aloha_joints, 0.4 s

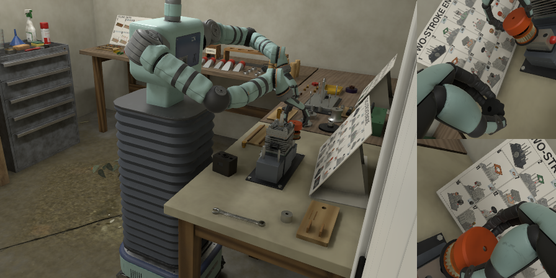R joints 64 8 -57 78 54 -89 78, 507 111 159, 0 0 -100, 93 38 0, 53, tips 13 6 104, 17 71 105, 3 72 105. L joints 28 81 -35 124 77 -59 44, 424 288 191, 0 -1 -100, -91 42 0, 23, tips 13 -22 105, 18 -57 105, 3 -58 105. Torso joints 322. Base. Camera 827 -1275 694, -41 82 -41, 89 46 3
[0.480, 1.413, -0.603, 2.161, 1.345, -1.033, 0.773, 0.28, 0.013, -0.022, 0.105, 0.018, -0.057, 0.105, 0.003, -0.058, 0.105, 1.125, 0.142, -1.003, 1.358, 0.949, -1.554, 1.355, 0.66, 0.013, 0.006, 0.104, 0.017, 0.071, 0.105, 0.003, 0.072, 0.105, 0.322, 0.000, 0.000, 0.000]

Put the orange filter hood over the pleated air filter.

[0.480, 1.413, -0.603, 2.161, 1.345, -1.032, 0.773, 0.10, 0.014, -0.034, 0.102, 0.018, -0.048, 0.102, 0.003, -0.055, 0.104, 1.106, 0.140, -1.013, 1.343, 0.920, -1.510, 1.343, 0.48, 0.014, 0.024, 0.102, 0.017, 0.061, 0.105, 0.003, 0.065, 0.104, 0.322, 0.000, 0.000, 0.000]
